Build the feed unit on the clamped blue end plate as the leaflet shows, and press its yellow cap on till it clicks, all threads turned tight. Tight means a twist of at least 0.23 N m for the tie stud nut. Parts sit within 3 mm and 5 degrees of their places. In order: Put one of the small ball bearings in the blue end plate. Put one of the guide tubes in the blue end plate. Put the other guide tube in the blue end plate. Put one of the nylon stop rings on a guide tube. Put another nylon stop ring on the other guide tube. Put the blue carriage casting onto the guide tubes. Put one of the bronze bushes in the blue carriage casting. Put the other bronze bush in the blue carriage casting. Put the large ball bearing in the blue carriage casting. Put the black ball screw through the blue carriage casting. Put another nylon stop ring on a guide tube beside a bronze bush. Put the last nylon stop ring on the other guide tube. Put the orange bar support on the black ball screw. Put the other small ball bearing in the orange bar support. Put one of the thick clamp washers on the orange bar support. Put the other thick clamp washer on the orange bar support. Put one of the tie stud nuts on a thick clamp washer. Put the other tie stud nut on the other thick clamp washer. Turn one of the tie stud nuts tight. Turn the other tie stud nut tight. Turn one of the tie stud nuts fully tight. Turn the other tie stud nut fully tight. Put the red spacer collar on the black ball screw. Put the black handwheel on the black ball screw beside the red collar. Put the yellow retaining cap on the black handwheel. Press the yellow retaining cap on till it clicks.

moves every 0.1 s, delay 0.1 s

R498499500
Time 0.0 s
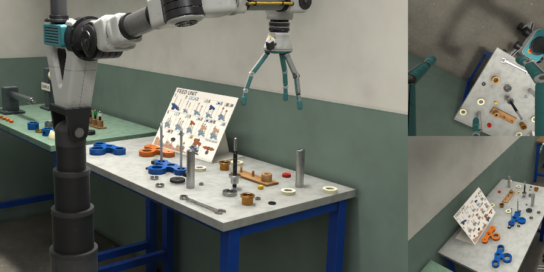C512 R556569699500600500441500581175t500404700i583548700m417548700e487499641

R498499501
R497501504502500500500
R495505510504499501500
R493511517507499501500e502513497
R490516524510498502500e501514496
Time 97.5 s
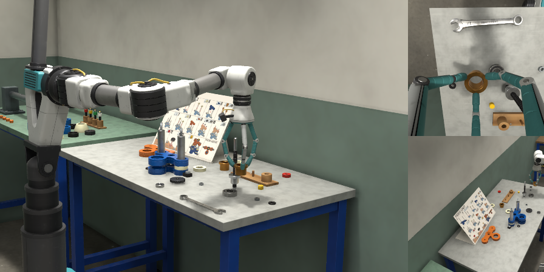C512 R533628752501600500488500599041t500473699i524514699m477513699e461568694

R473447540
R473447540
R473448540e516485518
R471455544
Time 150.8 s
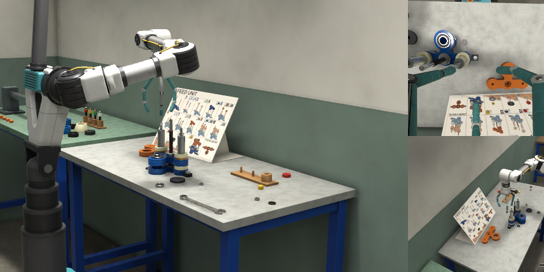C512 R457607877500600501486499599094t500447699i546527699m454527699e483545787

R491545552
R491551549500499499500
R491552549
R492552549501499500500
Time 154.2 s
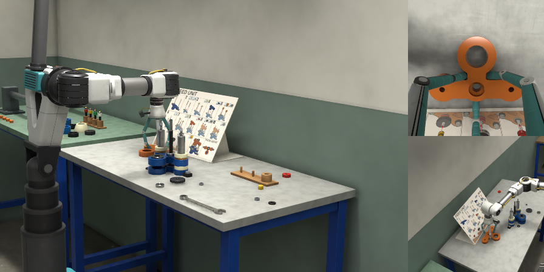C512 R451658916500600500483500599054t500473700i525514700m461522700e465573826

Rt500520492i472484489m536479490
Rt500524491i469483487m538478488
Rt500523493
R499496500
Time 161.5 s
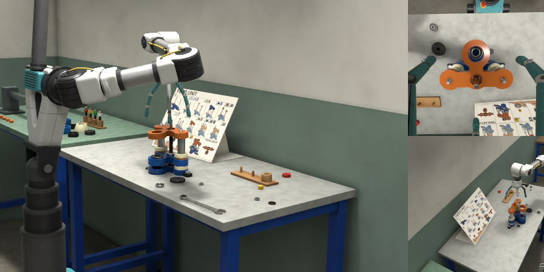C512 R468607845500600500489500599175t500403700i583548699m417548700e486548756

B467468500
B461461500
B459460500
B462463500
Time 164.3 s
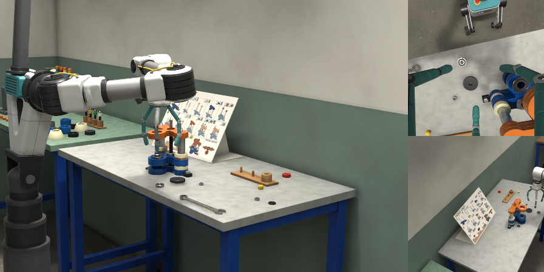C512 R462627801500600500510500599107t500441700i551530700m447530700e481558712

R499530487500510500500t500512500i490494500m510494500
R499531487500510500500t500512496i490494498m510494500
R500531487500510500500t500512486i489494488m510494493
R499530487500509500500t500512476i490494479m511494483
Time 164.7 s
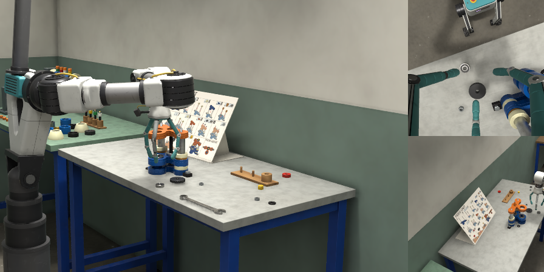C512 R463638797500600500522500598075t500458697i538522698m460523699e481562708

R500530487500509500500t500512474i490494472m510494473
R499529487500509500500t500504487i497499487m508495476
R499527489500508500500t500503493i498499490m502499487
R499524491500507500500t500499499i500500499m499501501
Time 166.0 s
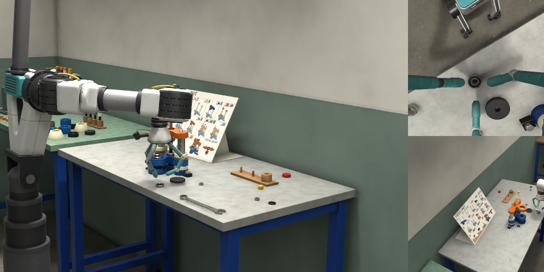C512 R463657789500600500540500592044t500471667i525514667m476514667e479572700

hold
hold
R500499500
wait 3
R499508499
R500517498
R500524497
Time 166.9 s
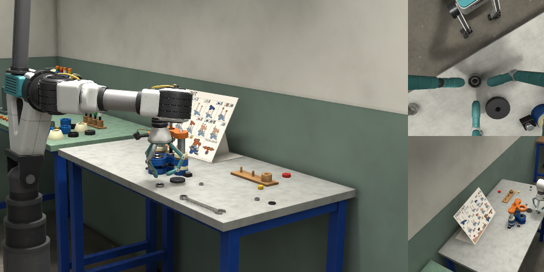C512 R463657789500600500540500592044t500471667i525514667m476514667e479572700

R500525498
R499520499
R498513500
R499506501
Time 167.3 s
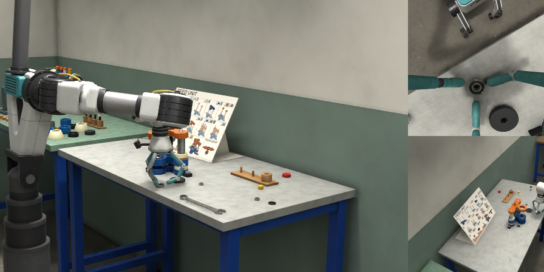C512 R464666788500600500540500592044t500471667i525514667m476514667e479576700

hold
hold
hold
Rt500505500i495498500m505497500
Rt500511500i490495500m509494500
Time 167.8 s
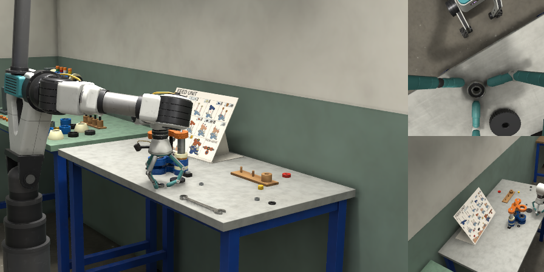C512 R464667788500600500540500592044t500471667i525514667m476514667e479577700

Rt500502499i498499499m502499499
Rt500504499i495497498m505497498
Rt500503498i496497497m505497497
Rt500505498i494497498
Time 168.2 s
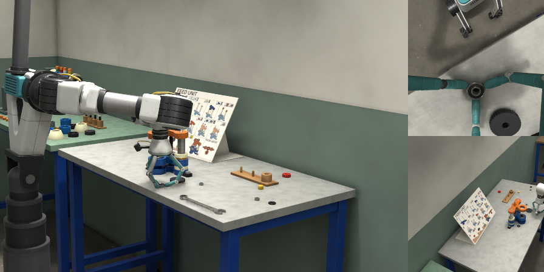C512 R464668788500600500540500592031t500477666i519511666m481511666e479577700

Rt500502500i497499500m503499500
hold
R498497500
R498494501t500502499i497498499m503498499
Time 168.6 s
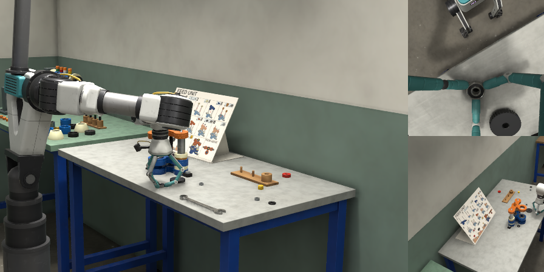C512 R464668788500600500540500592028t500479667i518510667m483510667e479577700

R499485504
R500474508500499500500
R501461515500497500500
R502452523500496500500e505476519
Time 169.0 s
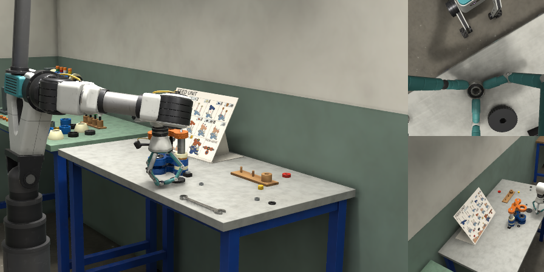C512 R464664789500600500540500592028t500479667i518510667m483510667e479576701

R502446531500495500500e507472524
R502444535500494500500
R502443537500493500500
R503443537500493500500
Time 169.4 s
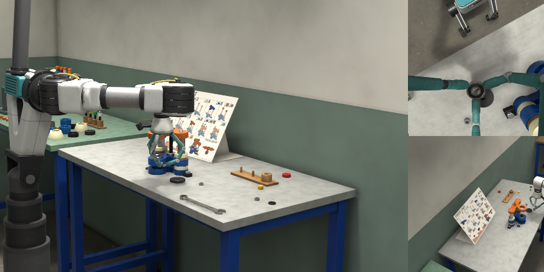C512 R465648798500600500535500594028t500479667i518510667m483510667e481567708

R503444538500493500500
R503446540500493500500
R504451544500492500500e498473542
R504457550500492499500e497478547
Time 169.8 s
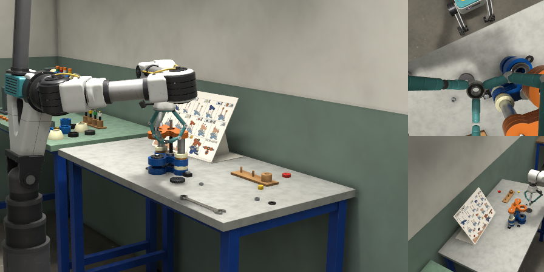C512 R466629811500600500527500596028t500479667i518510667m483510667e482559721

R505463555500491499500e495482552
R505468558500490499500e493487554
R506474558500490500500e490488555
R505483555500490500500
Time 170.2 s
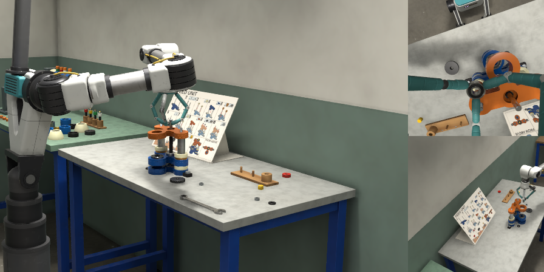C512 R468616828500600500517500599028t500479667i518510667m483510667e481552738

R503494546500492500500
R502503534501494499500
R501506520501496499500
hold
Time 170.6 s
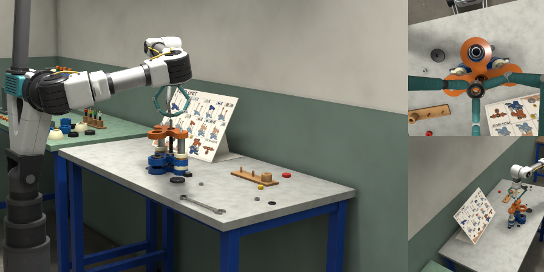C512 R470612844499600499507501600028t500479667i518510667m483510667e477550754

R500500503
R499499501
hold
hold
R498503501
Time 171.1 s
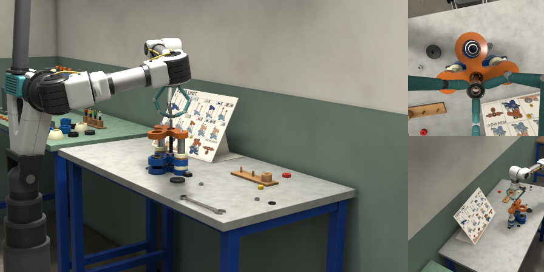C512 R471614847500600500505500600028t500479667i518510667m483510667e477551756

R497509501
R497518501
R497525500
R498526500
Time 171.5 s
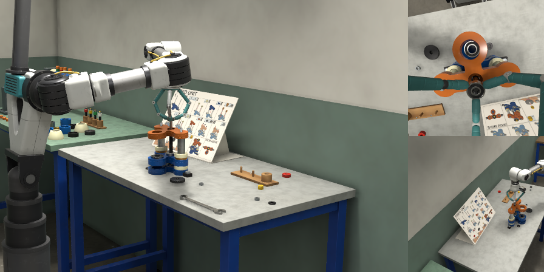C512 R470618848500600500505500600028t500479667i518510667m483510667e477552756

R499522500
R498513500
R498506500
hold
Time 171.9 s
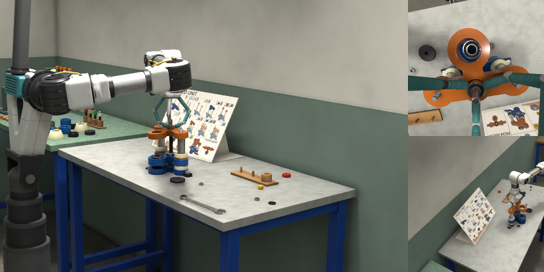C512 R470625848500600500505500600028t500479667i518510667m483510667e478557756

hold
hold
Rt500501500i498500499m501499499
R499500501t500501500i499500500m501500500
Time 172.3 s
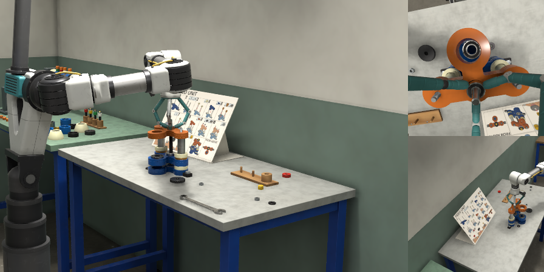C512 R470625848500600500505500600028t500479667i518510667m483510667e478557756

Rt500499500i501500500m499501500
R499497500t500498500i502501500m499501500
R499487499t500497500i502501500m498501500e499491500
R501475497t500497500i503501500m497501500
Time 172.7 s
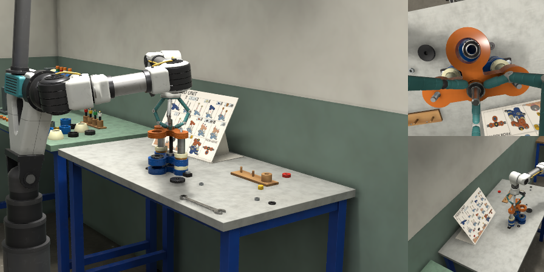C512 R470625848500600500505500600031t500478667i519511667m482511667e478557756

R508463489500499500500t500497500i504502500m496502500
R517459478500498500500
R528469466500497500500t500498500
R536486456500496500500m499501500
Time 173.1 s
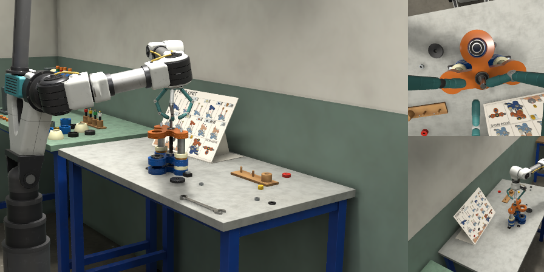C512 R474614843500600501503499600039t500474667i523513667m478513667e478552753

R540504452500495500500e510508453
R542515450499495500500e509513453
R541521450499495500500e507515455
R540523451499496500500e505516456
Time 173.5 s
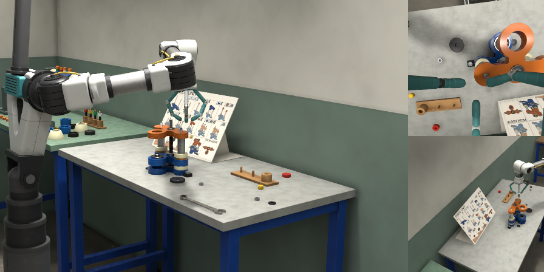C512 R488615828500600501498499600041t500473667i523513667m477514667e481553738

R540524452500496500500e503516457
R540524452500496499500e501516458
R540524452500496499500e499515459
R540524451500495499500
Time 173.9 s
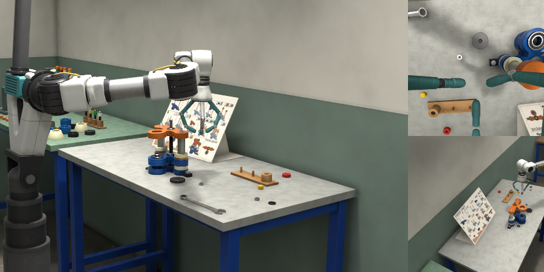C512 R502623811500600501493499600041t500473667i523513667m477514667e482558723

R540525451500495500500
R540525452499495500500
R540525452499496500500
R540524452499496499500
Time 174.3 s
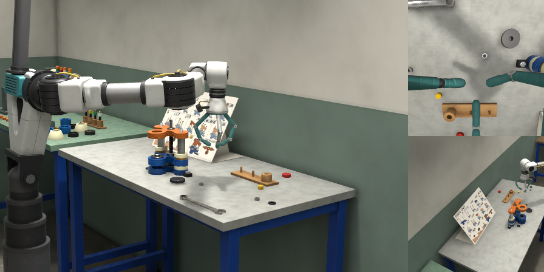C512 R516632795499600501487499599041t500473667i523513667m477514667e481563710

R540524451500496499500e495511475
R540524451500496499500e495509478
R541524452500496499500e496509483
R540524452500495499500e497510487
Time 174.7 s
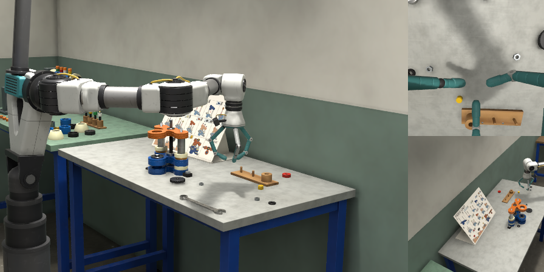C512 R530641779499600501483499599041t500473667i523513667m477514667e480567702

R540524452500495499500e497510489
R540524452500495499500
R540524451500496499500
R540524452500496499500
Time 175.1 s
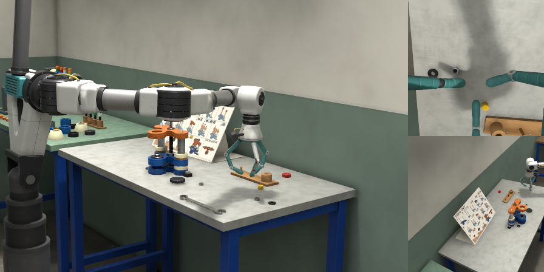C512 R544650763500600501477499597041t500473667i523513667m477514667e479570697

R537524454499496499500
R533523460499496499500
R525519469
R517513479500498499500
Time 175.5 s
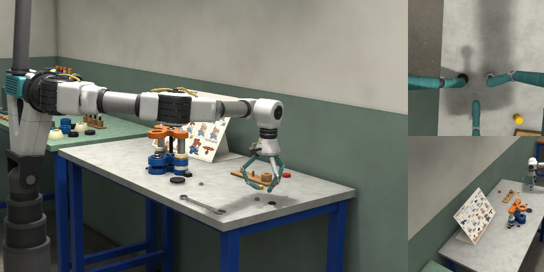C512 R557658748500600500473499596041t500473667i523513667m477514667e479574698

R508507488
hold
hold
hold
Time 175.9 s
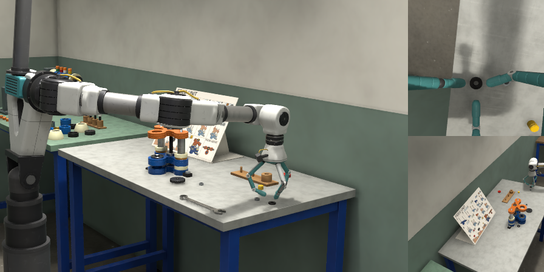C512 R561661743500600501471499596041t500473667i523513667m477514667e479576699

hold
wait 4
R498491501e502495505
R498483501
R498475500
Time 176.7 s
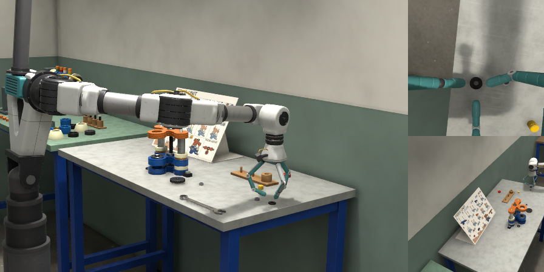C512 R561661743500600501471500596041t500473667i523513667m477514667e479575699

R498472500
R498475500
R498481500
R498488500
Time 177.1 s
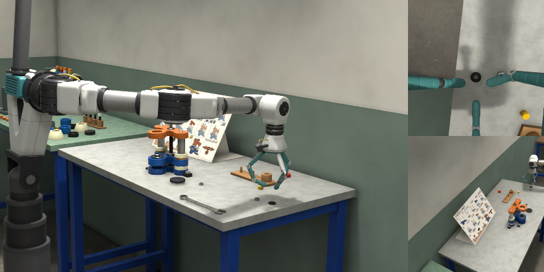C512 R560652744500600501471499596041t500473667i523513667m477514667e479572698

hold
hold
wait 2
Rt500497504i502502504m498501504
Rt500482518i514509518m485508518
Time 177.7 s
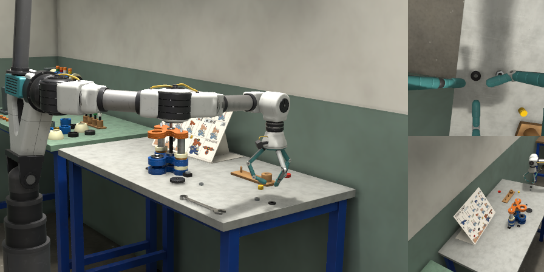C512 R560650744500600501471499596041t500473667i523513667m477514667e479571698

Rt500457530i536521530m464521530
Rt500444525i544525526m456525526
Rt500456512i536520513m464521513
Ri523513502m477513502
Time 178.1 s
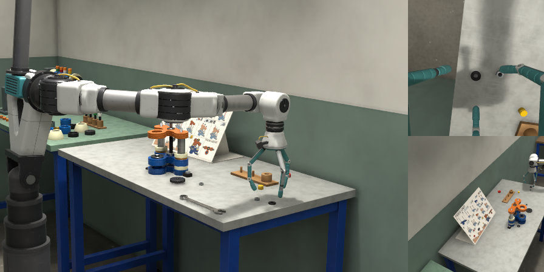C512 R560650744500600501471499596128t500427698i560535698m440535698e479571698

Rt500492500
Ri505503499m495503499
hold
R498492500t500505500i495497500m505497500
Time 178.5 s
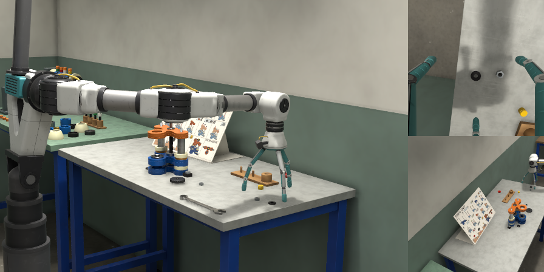C512 R560650744500600501471499596175t500404700i583548700m417548700e479571698

R498481500t500511500i490495500m510494500
R494468505t500511500i490495500m510495500
R486458514500501500500t500510499i491495499m509495499
R476457526t500510500i491494500m509495500
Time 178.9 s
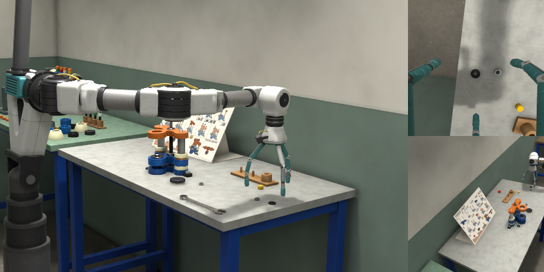C512 R560644744500600501472499596155t500416700i572542700m428542700e479570697

R466461537500502500500t500511500i490494500m509494500e501486501
R460466545500502500500t500512500i490494500m510494500e500488501
R457468549500502500500t500511500i490494500m510494500e501487505
R456470549500502501500t500511500i490494500m510494500
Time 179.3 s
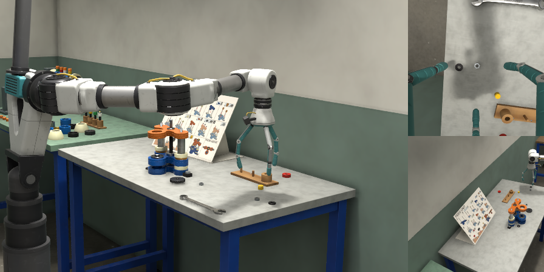C512 R549632756501600501474500596125t500431700i559534700m440534700e478565696

R456470550500502501500t500511500i490494500m510494500
R456470549500502501500t500511500i490494500m510494500
R456470549500502500500t500511500i490494500m510494500
R456470549500502500500t500512500i490494500m510494500e505487522
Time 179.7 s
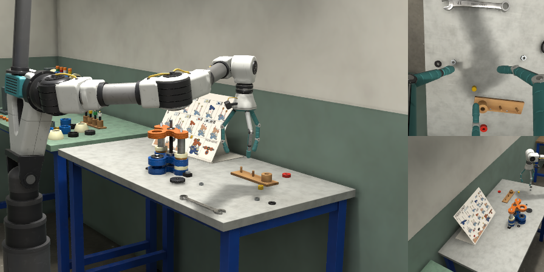C512 R535622773500600500476500597096t500445700i547527700m453527700e479561699

R456470549500502501500t500512500i490494500m510494500e504486523
R456470549500502501500t500512500i489494500m510494500e504483527
R456470549500502501500t500512500i489494500m511494500
R457470549500503500500t500512500i489494500m511494500
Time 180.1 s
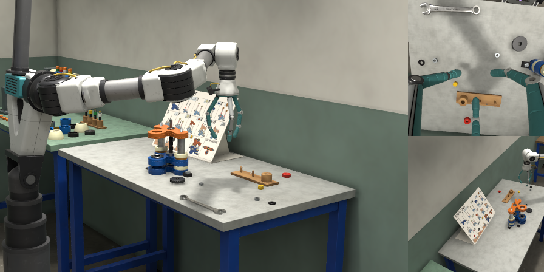C512 R521613789500600500478500598065t500461700i533519700m466519700e480556707

R456470549t500513500i489494500m511494500
R457470549500502500500t500513500i489494500m511494500
R457470549500502501500t500513500i489494500m511494500e500482538
R456470549500502501500t500502499i498499499m502499499e497481540
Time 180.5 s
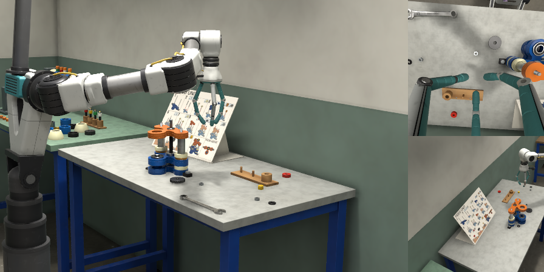C512 R507603805500600500481500598032t500478700i519511700m480512700e481551718

R456470549501502500500t500506498i493496498m508496498
R456471549501502500500t500503500i498499500m502499500
R456473549500502500500t500503501i497498501m503498501e491480545
R456475550500503500500t500499500i500500501m500499500e488478547
